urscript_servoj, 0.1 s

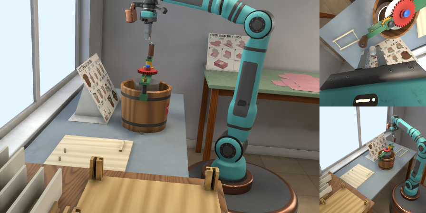R joints 14 -9 92 2 97 -6, 544 -115 413, 0 4 -100, 14 99 4, 21. Base. Camera 168 1664 645, 15 -94 -31, -98 -18 8
servoj([0.2530, -0.1484, 1.6114, 0.0425, 1.6867, -0.1120])
rq_move(207)
set_base([0.000, 0.000, 0.0000])

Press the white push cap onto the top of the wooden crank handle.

servoj([0.3031, -0.1386, 1.5965, 0.0359, 1.6983, -0.1550])
rq_move(255)
